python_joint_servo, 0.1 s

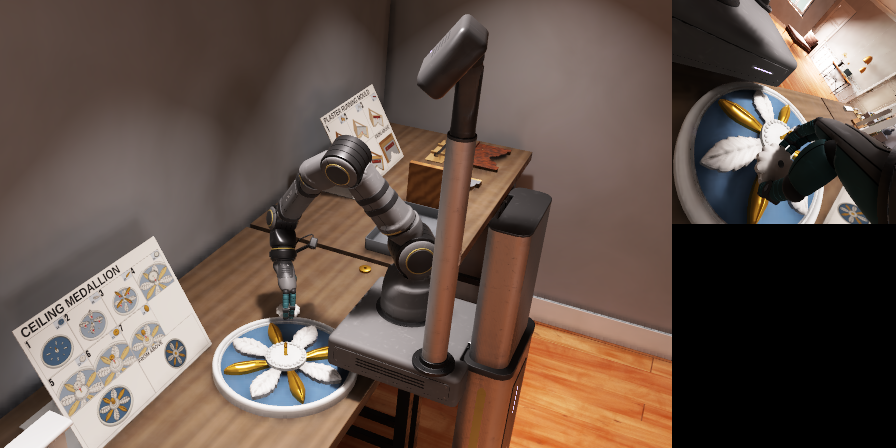R joints -36 32 -40 122 -128 -71 19, 334 79 100, 0 0 -100, -53 85 -1, 48, tips 13 9 105, 17 69 105, 3 70 105. Torso joints 586. Base. Camera -398 1359 1146, 38 -79 -48, -89 -45 4
arm.servo_j([-0.633, 0.550, -0.702, 2.126, -2.227, -1.248, 0.339])
arm.gripper.move(0.048)
arm.move_thumb(0.013, 0.009, 0.105)
arm.move_index(0.017, 0.069, 0.105)
arm.move_middle(0.003, 0.070, 0.105)
torso.move(0.586)
base.move(0.000, 0.000, 0.000)

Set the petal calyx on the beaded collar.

arm.servo_j([-0.781, 0.495, -0.625, 2.158, -2.254, -1.205, 0.382])
arm.gripper.move(0.033)
arm.move_thumb(0.012, 0.021, 0.104)
arm.move_index(0.017, 0.062, 0.104)
arm.move_middle(0.004, 0.065, 0.104)
